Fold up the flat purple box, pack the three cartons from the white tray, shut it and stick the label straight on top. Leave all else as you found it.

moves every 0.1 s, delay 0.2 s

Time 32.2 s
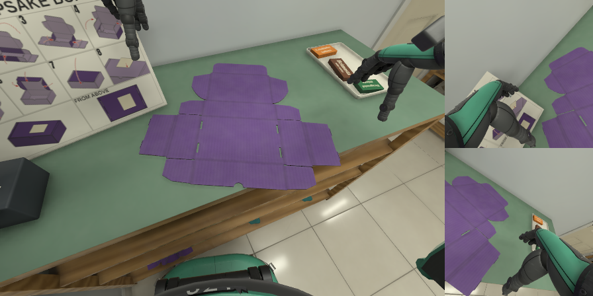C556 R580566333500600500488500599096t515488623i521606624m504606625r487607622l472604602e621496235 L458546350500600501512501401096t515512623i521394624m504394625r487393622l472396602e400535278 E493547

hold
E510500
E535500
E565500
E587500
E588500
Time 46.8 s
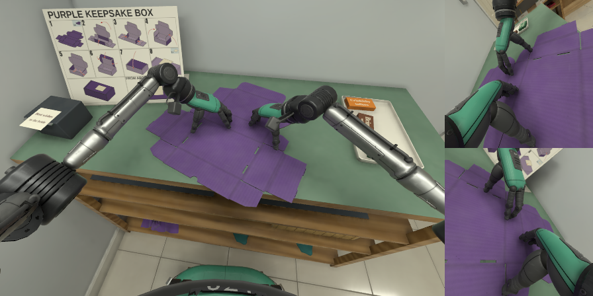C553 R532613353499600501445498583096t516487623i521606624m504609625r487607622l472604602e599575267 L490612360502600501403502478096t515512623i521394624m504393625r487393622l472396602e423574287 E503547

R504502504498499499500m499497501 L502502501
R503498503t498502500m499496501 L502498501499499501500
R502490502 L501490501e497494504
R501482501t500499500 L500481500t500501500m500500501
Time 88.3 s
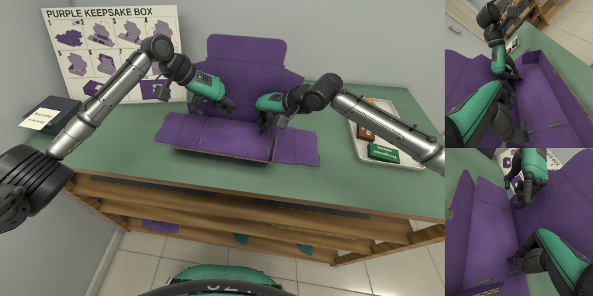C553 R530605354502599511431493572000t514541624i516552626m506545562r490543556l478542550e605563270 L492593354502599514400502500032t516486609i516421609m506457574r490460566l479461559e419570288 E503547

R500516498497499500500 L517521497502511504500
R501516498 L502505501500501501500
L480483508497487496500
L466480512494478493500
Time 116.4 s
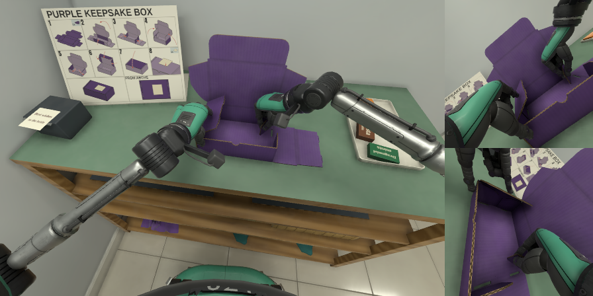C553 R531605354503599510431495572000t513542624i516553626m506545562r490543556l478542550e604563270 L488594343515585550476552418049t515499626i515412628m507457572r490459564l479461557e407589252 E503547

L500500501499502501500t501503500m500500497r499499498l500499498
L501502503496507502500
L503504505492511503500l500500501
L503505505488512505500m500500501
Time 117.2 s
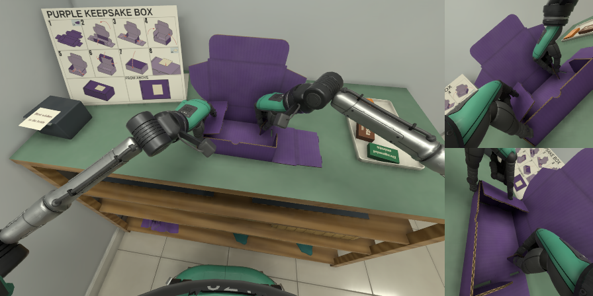C553 R531605354503599510431495572000t513542624i516553626m506545562r490543556l478542550e604563270 L489596345516593534459537417052t516500626i514408627m507457568r490459560l478460555e403583261 E503547

L502509505484499508500t500498500i501501500
L501509505485496508500t500496500i501502500r500500499
L500508504486495508500t499495500i500503500m500500499l500500499
L499505503491496505500t499493501i500505501m500499498r500499498
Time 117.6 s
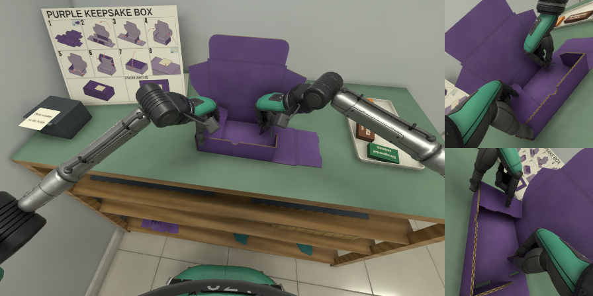C553 R531605354503599510431495572000t513542624i516553626m506545562r490543556l478542550e604563270 L490599346506599511453513413053t516500626i515409628m507457568r490459561l478460555e408580272 E503547

Lt500493500i500506500m500500497r500499498l501499498
Lt500497501i500502500m500500497r500499497l501499498
Lt500498500i500500499m500499498l500499498
Lt500501500i500497499
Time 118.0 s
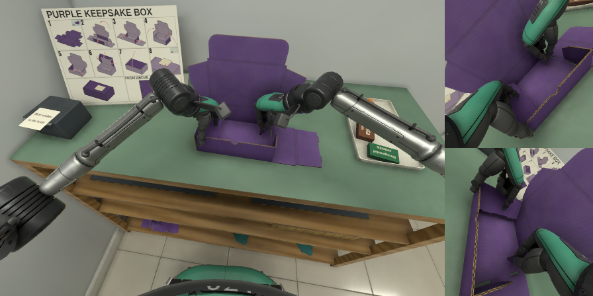C553 R530605353503599510431495572000t513542624i516553626m506545562r490543556l478542550e604563270 L489601346499600497457497410049t515498626i515411628m507456566r490458559l478460554e414578277 E503547

Lt500502499i500496499m500500501r500500501l500500501
L500500501i500496499m500501503l501501502
Lm500501503r500501503l501501502
L500500501i499498500m500500503r500501503l501501502
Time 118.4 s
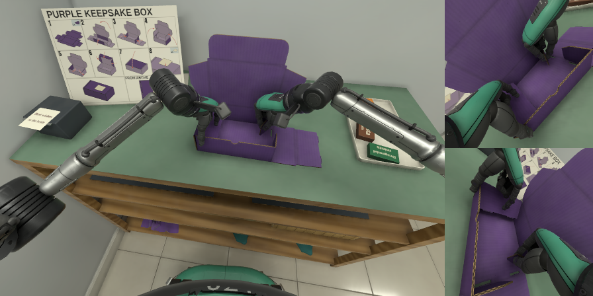C553 R530605353503600510431495572000t513542624i516553626m506545562r490543556l478542550e604563270 L489601346499600498457497410052t515499626i516409627m507455564r490458557l478459552e414578277 E503547

Lm500500503r500501503l500501502
Lt501500500m500500503l500501502
Lt499504499i500498500m500500499r500500499l501500500
Lt498506499i500497500r500500499
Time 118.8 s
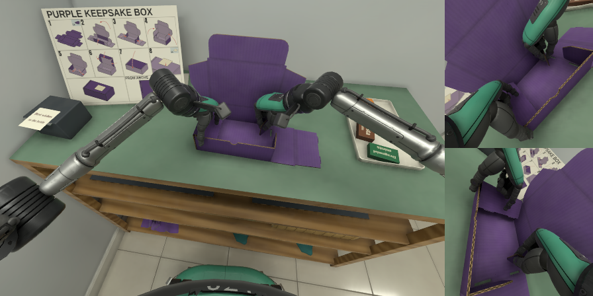C553 R530605353503600510431495572000t513542624i516553626m506545562r490543556l478542550e604563270 L489601346499600498457498410055t515501625i515406626m507456569r490459561l479460555e414578277 E503547

Lt497506498i500497499
Lt499502500i500497499
Lt501498500i500495498
Lt501496501i499497499
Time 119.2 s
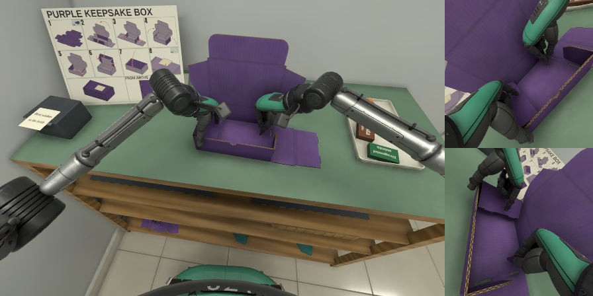C553 R530605353503600510431495572000t513542624i516553626m506545562r490543556l478542550e604563270 L489601346499600498457498410062t513507624i515404626m507456568r490459561l479460555e414578277 E503547

Li499501500
Li499506501
Li499510501
Lt501499501i499511502
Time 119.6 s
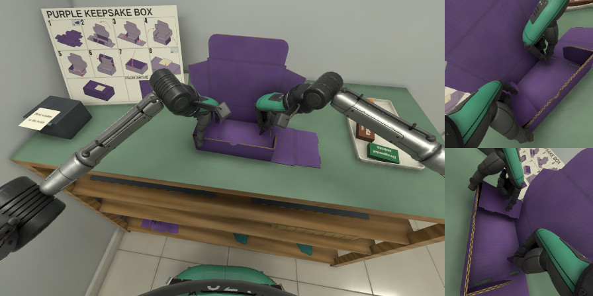C553 R530605353503600510431495572000t513542624i516553626m506545562r490543556l478542550e604563270 L489601346499600498457498410061t514504624i515400625m507456568r490459561l479460555e414578277 E503547

Lt501498501
Lt502497501
Lt502496500i500502501
L498501500500503500500t502495499i501499500
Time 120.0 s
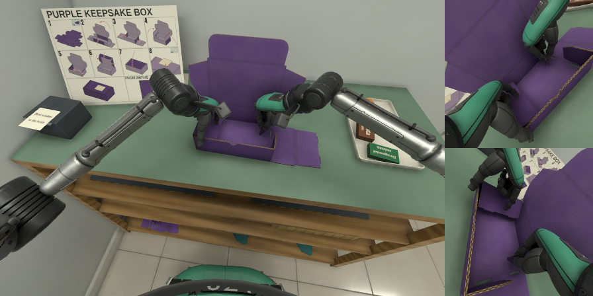C553 R530605353503600510431495572000t513542624i516553626m506545562r490543556l478542550e604563270 L489601346499600498457498410058t514505625i515408627m507456568r490459561l479460555e414578277 E503547

L491502498501513499500i501495499
Ri506469484 L485502496502523499500
L484502496501527499500t498504500i499498499
L488501498500526500500i498502500
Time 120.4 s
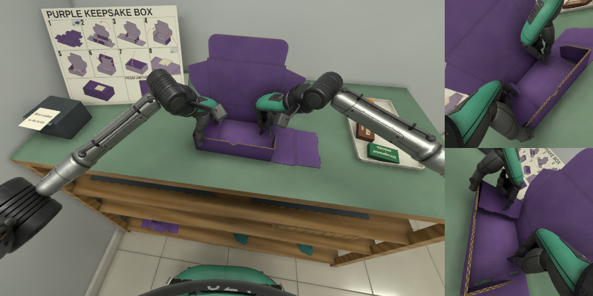C553 R530605353503600509431495572000t513542624i516553626m506545562r490543556l478542550e604563270 L488601346499600499450499414054t516500624i516406627m507456568r490459561l479460555e411578276 E503547

L493500501499520500500i498506501
L497500502i499510502
Li500510502
L499501500500500500500i502511502
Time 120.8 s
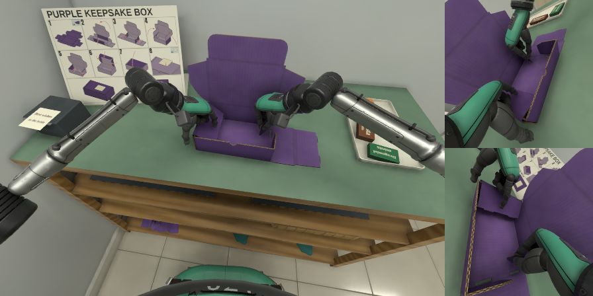C553 R530605353503600509431495572000t513542624i517553626m506545562r490543556l478542550e604563270 L483602345500600500423500437060t515504624i514402625m507456568r490459561l479460555e405574275 E503547

Li503509501
Li503506501
R500500500 L500500500500500500500i502501500
Li500496499
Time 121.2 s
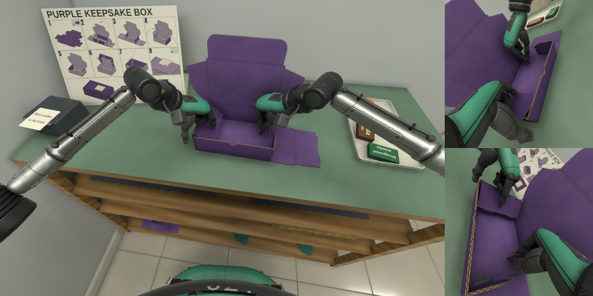C553 R530605353503600509431495572000t513542624i517553626m506545562r490543556l478542550e604563270 L483602345500600500421500439056t514504624i516409627m507456568r490459561l479460555e405574275 E503547

Li498492498
Li496491498
Li495495499
Li495500500
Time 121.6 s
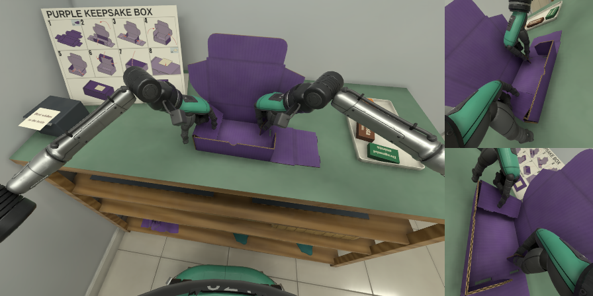C553 R530604353503600509431495572000t513542624i517553626m506545562r490543556l478542550e604563270 L483602345500600500421500439058t514504624i517406626m507456568r490459561l479460555e405574275 E503547

R499501501 L500500501500499500500i498505501
R498501501 L499500500499497501500i501508502
R498501502 L499500500499497501500i504505501
L497500504499508501500i506504501
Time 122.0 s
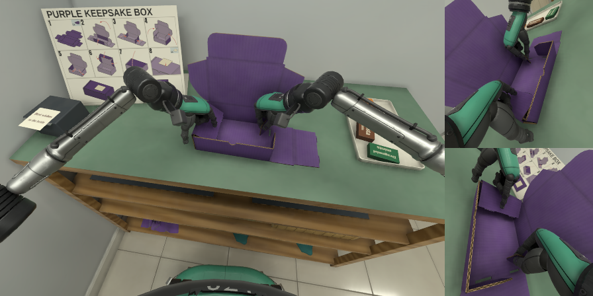C553 R530604353503600509431495572000t513542624i517553626m506545562r490543556l478542550e604563270 L483601345500600500421500438060t514504624i512401625m507456568r490459561l479460555e405574275 E503547

L495500508500519501500i506502501
L495500511500525500500i505504501
L497501513499526500500i501505500
L498501514499526501500i496504500
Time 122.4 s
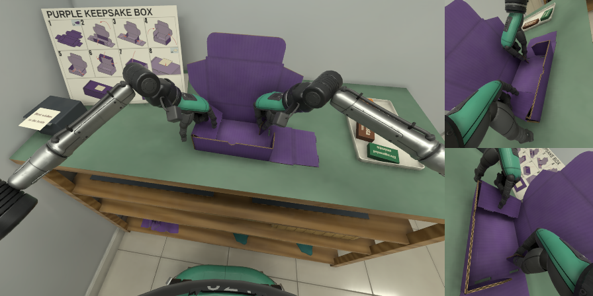C553 R530604354503600509431495572000t513542624i517553626m506545562r490543556l478542550e604563271 L482601347499600500415499447059t514504624i518404626m507456568r490459561l479460555e406573277 E503547

L498500514500525501500i494502500
L499500514501523501500i494500500
L500500512501520501500i495499500
R499502500500500500500 L500500507500512500500i496498499
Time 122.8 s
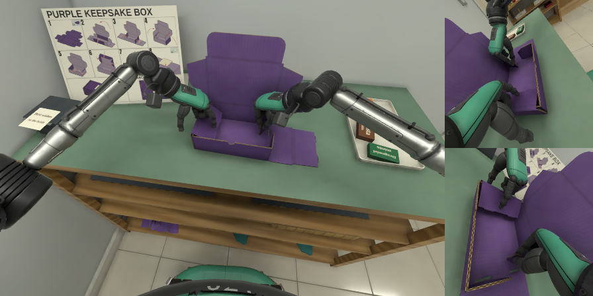C553 R530604354503600509431495572000t513542624i517553626m506545562r490543556l478542550e604563271 L481601352498600499401498483058t514504624i516407626m507456568r490459561l479460555e412569284 E503547

Li498498499
Li502498499
R500501501 Li505500500
Li506502501
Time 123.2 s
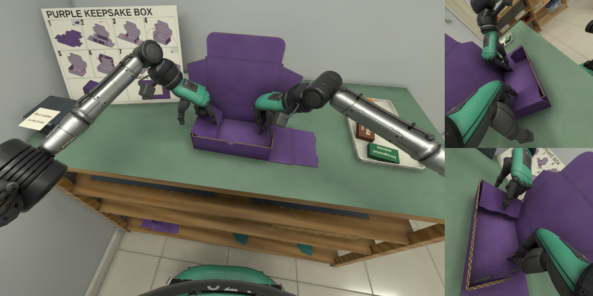C553 R530604353503599510431495572000t513542624i517553626m506545562r490543556l478542550e604563271 L481601355498600500400498502059t514504624i511404626m507456568r490459561l479460555e417567289 E503547

Li506505502
Lt501498501i503505502m500500503r500500502l500500502
L498501504500503500500t501492500i498506499m500500507r500501505l500501504
L495501510500508499500t501487500i497497499
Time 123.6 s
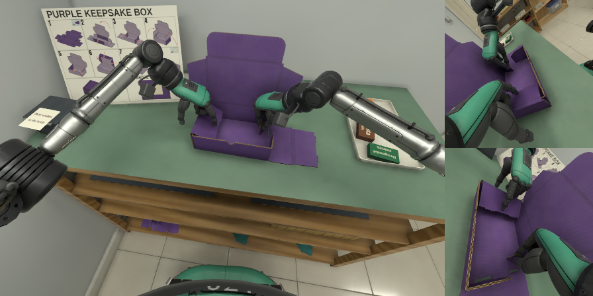C553 R530604354503599510431495572000t513542624i517553626m506545562r490543556l478542550e604563271 L481601355498600500400498502059t514504624i518403626m507456568r490459561l479460555e417567289 E503547

L494500511500511499500t500489500
L496500507500510499500t500489500
L498500503500506499500t500489500
Lt500490500
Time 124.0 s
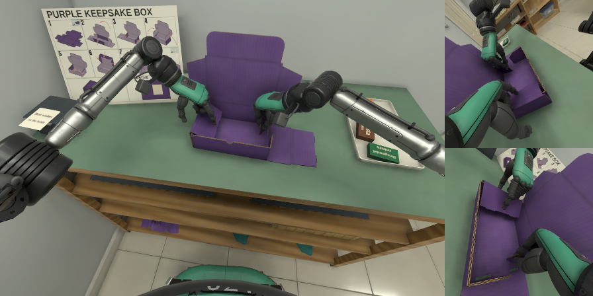C553 R530604354503599510431495572000t513542624i517553626m506545562r490543556l478542550e604563271 L479601358499600500401499511049t515492624i516401625m507456574r490460566l479461559e420565291 E503547

L500500500500501500500t500491500
Lt500492500
Lt500492500
Lt500499500i500503501
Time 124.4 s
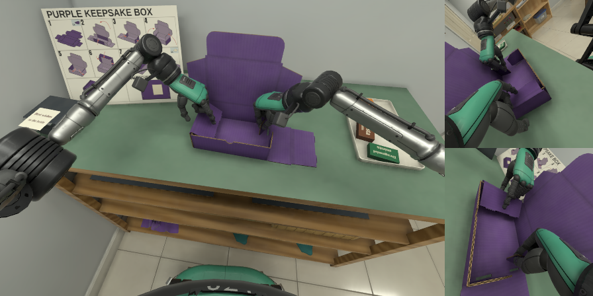C553 R530604354503599510431495572000t513542624i517553626m506545562r490543556l478542550e604563271 L479601359500600500402500517037t515480624i515399625m507456575r490460566l479461559e421564292 E503547

L501500500t500500499i500510502m500500499r500500499
L502500500m500500497r500499498l500499499
L503501500500500501500t500498499i500510501l500499498
L503501500500500502500m500500498r500500498
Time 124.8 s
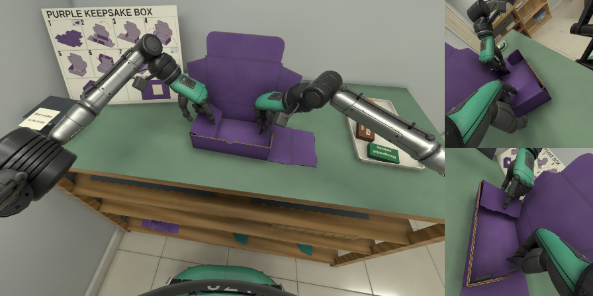C553 R530604354503599510431495572000t513542624i517553626m506545562r490543556l478542550e604563271 L479601358500600500402500518031t515475624i515403626m507456574r490460565l479461559e421564292 E503547

Rt507530485i506470484 L503501500501500503500m500500499
L503501499501500504500i500505500m500500499r500500499l500500499
L503501499501500504500t500499500
L503501500500500503500t500498500i500504500
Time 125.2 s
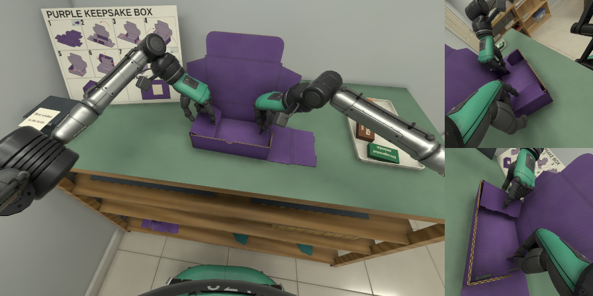C553 R530604354503599510431495572000t513542624i517553626m506545562r490543556l478542550e604563271 L481601358498600501402498518027t515473623i515408626m507456571r490460563l479460557e422564293 E503547

L502501500500500502500t500497500i500504500
Li500504500
Lt500497500i500504500
Li500505500
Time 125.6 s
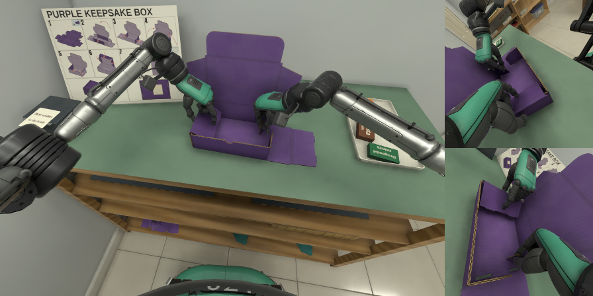C553 R530604354503599510431495572000t513542624i516552626m506545562r490543556l478542550e604563271 L482602358493600501402493517023t515472623i515411626m507456571r490459563l478460557e423563293 E503547

Lt501497499i501505500
R499502501 L500501501i501505500
R499503501 L500501502t500497499
R499504501 L500500502t500497500i500505500
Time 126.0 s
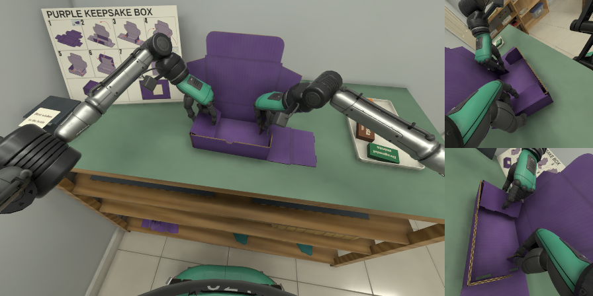C553 R530604354503599510431495572000t513542624i516552626m506545562r490543556l478542550e604563271 L482602358493600501402493518021t515470623i515413626m507456571r490459563l478460557e423564293 E503547

L500500502
Lt500496500i500505500
Li500505500
Lt499495499i500506500
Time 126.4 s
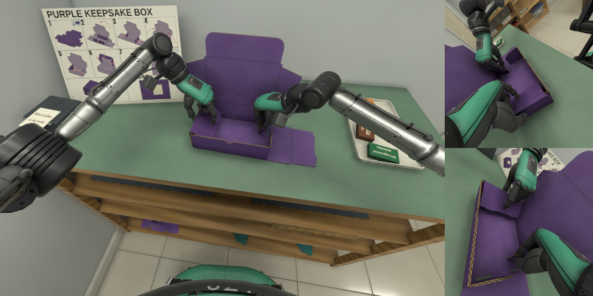C553 R529605354503599510431495572000t513542624i516552626m506545562r490543556l478542550e604564271 L482602359493600501402493518019t516469623i515414626m507456571r490459563l478460557e423563294 E503547

hold
Lt499495499
hold
Lt499494499i500506500
Lt499493498i500507500m500500499
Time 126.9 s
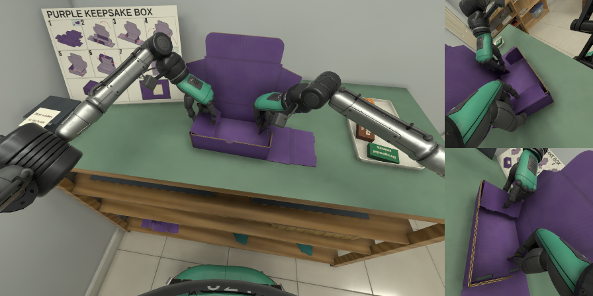C553 R529605354503599510431495572000t513542624i516552626m506545562r490543556l478542550e604564271 L482602359493600501402493518018t516469624i515415626m507456571r490459563l478460557e423563294 E503547

L500501501500501500500t500492498i501508500r500500499
L500501501500501501500t500490497i501509499m500500499l501500499
L500501501500500502500t500489497i501510499m500500499r500499498
L501501501500500502500t500488496i501511499m500500498l500499499
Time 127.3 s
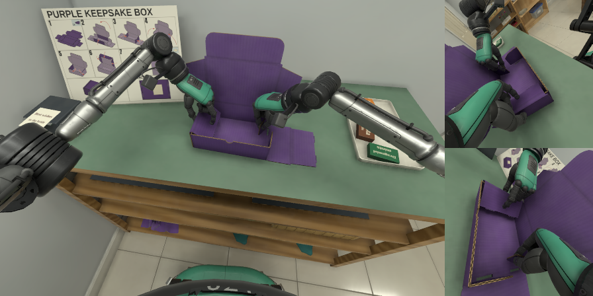C553 R529605354503599510431495572000t513542624i516552626m506545562r490543556l478542550e604564271 L482602359493600501402493518016t516468624i515417626m507456570r490459562l478460557e424563294 E503547

L501501500501500502500t500487496i501511499l500499499
L501501500501500502500t500486496i501511499
Lt500485496i501512499m500500499r499500499l500500499
Lt500483494i501513498
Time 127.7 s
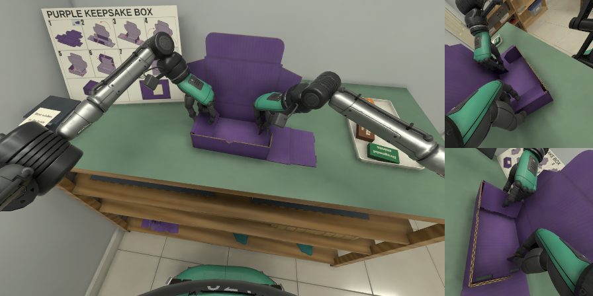C553 R529605354503599510431495572000t513542624i516552626m506545562r490543556l478542550e604564271 L481602359490599502402490518011t516464623i516422625m507456568r490459561l479459555e424563294 E503547

Lt500481494i501514498m500500499r500500499l500500499
R500502500 Lt501480493i501514498m500500499r500499499
Lt501479492i501514497m500500499r500499499
Lt501479491i501515496m500500498r500499498l500500499
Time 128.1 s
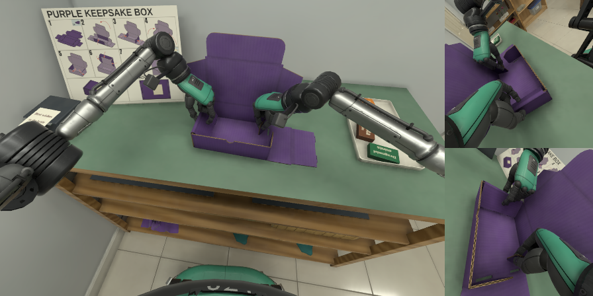C553 R530605354503599510431495572000t513542624i516553626m506545562r490543556l478542550e604564271 L481602359489599502402489518004t516461623i516428625m507456567r490459560l478459554e424563294 E503547

R499502500 Lt501480492i501516496l500499498
Lt501484494i501511498m500499498r500499498
L503502500500500502500t502478491i502515496
L504505502501501507500t502475489i502518495
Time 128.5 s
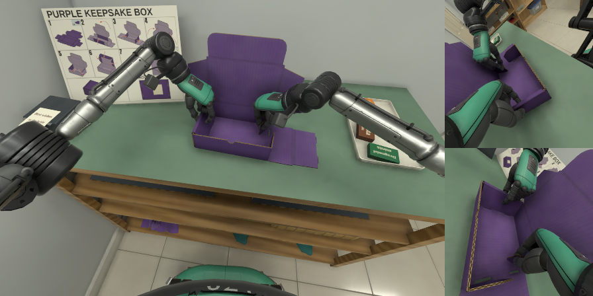C553 R530605354503599510431495572000t513541624i516553626m506545562r490543556l478542550e604564271 L481602359489599502402489518000t516458623i515430625m507456565r490458558l478459552e424563294 E503547

L505508502502501511500t502475488i502519494m500500499
L505512501503501514500t502473486i502520494r500500499l501500499
L504515501503500514500t502473487
L503519502502500514500i503521494l500500499
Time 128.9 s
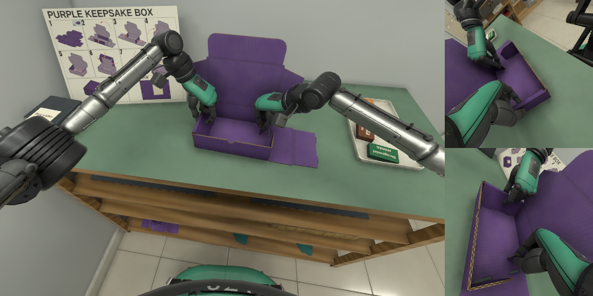C553 R530605354503599510431495572000t513542624i516553626m506545562r490543556l478542550e604564271 L482602360479598504404478519001t516459624i515431624m507455564r490457557l478458552e426561296 E503547

L502522502502499513500i503519494
L500524502501499512500
L498524502501499511500
L496523503500499508500
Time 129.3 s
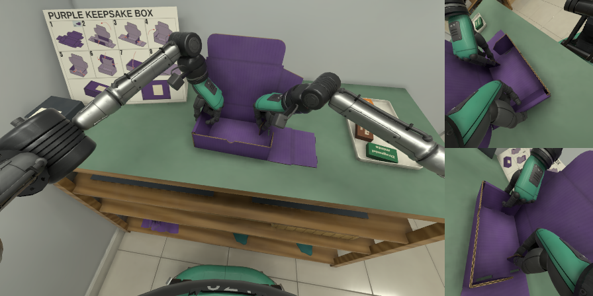C552 R530605354503599510431495572000t513542624i516553626m506545562r490543556l478542550e603564272 L483603360463593509409462518006t517467626i516436622m507455563r490457556l478458551e430559299 E503547

Lt502462484i502513498
hold
hold
L495515502498499502500t501465486i501510499m500500499
L495509501498499499500t501470490i501504501
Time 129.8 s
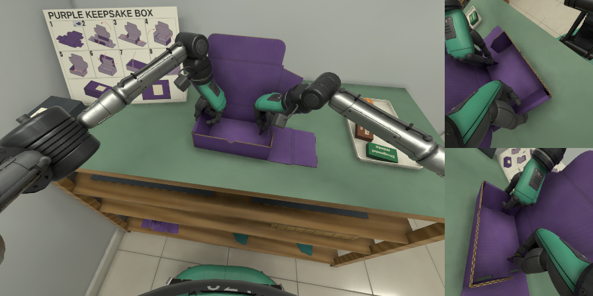C552 R530605354503599510431495572000t513542624i516553626m506545562r490543556l478542550e603564272 L484603360459591510411458517008t517470626i516438620m507455563r490457556l478458551e432559300 E503547

L496506502498500497500t500475492i500501502
L497503501498500497500t500479494i500499502
L499503501t499483495i500498502
Lt499487496i500499501
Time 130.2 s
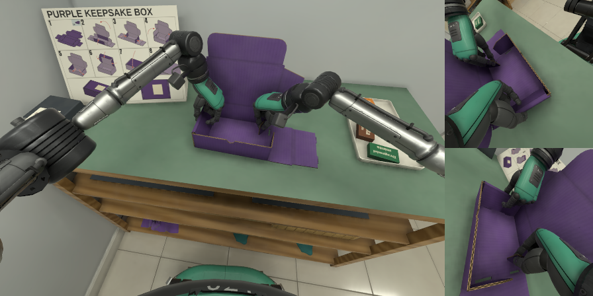C553 R530605354503599510431495572000t513541624i516553626m506545562r490543556l478542550e604564271 L484602359465593508409464518006t517466625i516435623m507455562r490457556l478458551e430559298 E503547

L501506500t499489497i500498501
L501509500500500503500
L501511500500500504500t499490497i500498500m500500501
L502513500500500505500r500500501l501500501
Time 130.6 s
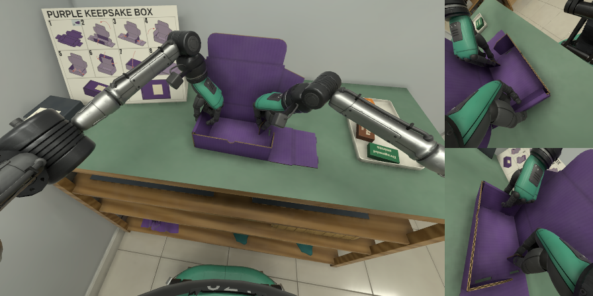C553 R530605354503599510431495572000t513541624i516553626m506545562r490543556l478542550e604564271 L483603359465593507408464518007t517465625i516432624m507455562r490457556l478458551e430559298 E503547

L502515500501500506500t499490497i500499500m500500502
L501513500501500506500i500500501
L501514500500500505500t500486497i500500501r500501501l500500501
L501514500t500486497m500500501
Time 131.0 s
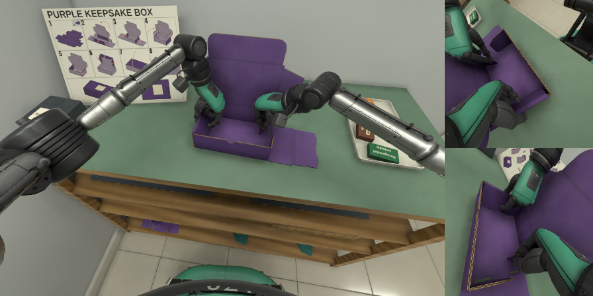C553 R530605354503599510431495572000t513541624i516553626m506545562r490543556l478542550e604564271 L484605359459591509411458517012t516469625i516429624m507455564r490457557l478459552e432559298 E503547

L500513500500500503500
L500513500l501501501
hold
Lm500501501r500500501
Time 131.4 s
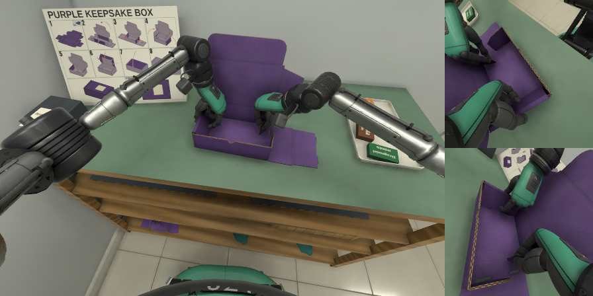C553 R530605354503599510431495572000t513542624i516553626m506545562r490543556l478542550e604564272 L484605360457590510412456517015t515471626i516427625m507455565r490458558l478459552e433559299 E503547

L499512500t500481496i500504500
L499510500t501472492i501513498
L498508500t503462486i503523494
L498507500t504461484i503526492m500499498r499499498l500499499
L499507500
L501506499t503468486m500499498l500499498
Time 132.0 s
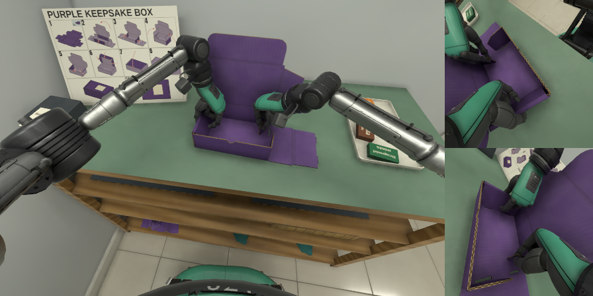C553 R530605354503599510431495572000t513542624i516553626m506545562r490543556l478542550e604564271 L483605360457590509412456517009t515466625i515427625m507456566r490458559l479460553e432559299 E503547

Li504521493r500500499
Li503514496m500500499
Lt503474488
Lr500499499
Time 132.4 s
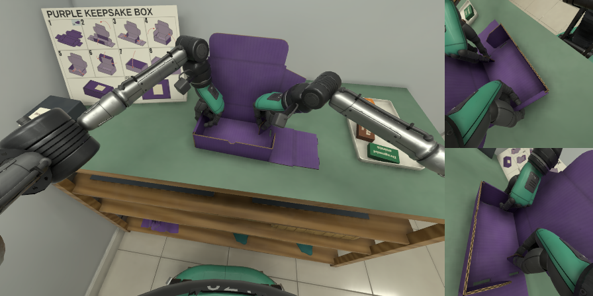C553 R530605354503599510431495572000t514541624i516553626m506545562r490543556l478542550e604564271 L482606359456589509412455517000t515458623i516437623m507455563r490457557l478458551e432559298 E503547

hold
hold
L504509498t503478490i501511496
L505514497t503480492i501509498
L505514497t502481493i501508498
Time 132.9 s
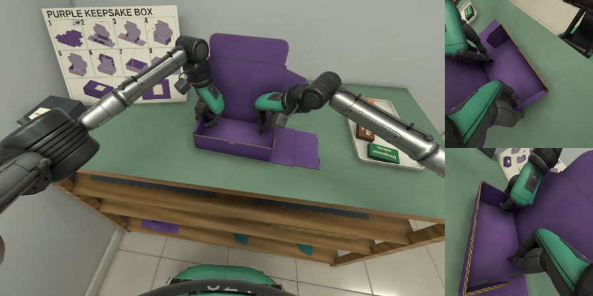C553 R530605354503599510431495572000t514541624i516553626m506545562r490543556l478542550e604564271 L482606359456589509412455517000t516458623i517437623m507455562r490457556l478458551e432559298 E503547

Lt502481493i501506499
Lt502481493i501504499
Lt501482493i500503499
Lt502482494
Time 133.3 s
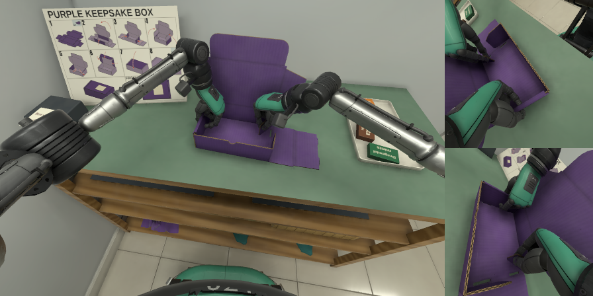C553 R530605354503599510431495572000t514541624i516553626m506545562r490543556l478542550e604564271 L483607360457590509412456516000t515461623i517439622m507455562r490457556l478458551e432560298 E503547

Li500502500
Rt505524490i504477490 Lt501487496i500501500
Rt501508497i501492497 Lt500495499
Rt500499500i500501500 Lt500500499i500499500
Rt500498500 Lt500500499
Rt501498500i500501500 Lt501499499i500498500
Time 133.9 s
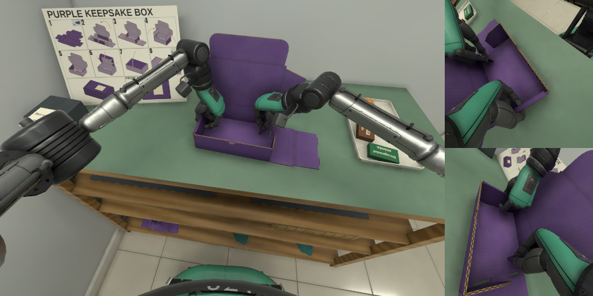C553 R530605354503599510431495572000t513541624i516554626m506545562r490543556l478542550e604564271 L483608359457590509412456517003t514464624i516439622m507455562r490457556l478458551e432560298 E503547

Rt501498500i500502500 Lt501499500i500497500m500500499
Rt501495500i499506500m500500502r500499501l500499501 Lt501505500i500492501m500500501r500501501l500501501
Rt501489500i498512500r500499502l501497503 Lt500518500i499483502m500501505r500501502
Rt501486500i499515500m500500505r500498506l500499504 Lt500524500i499483503m500500507r500502506l501502505
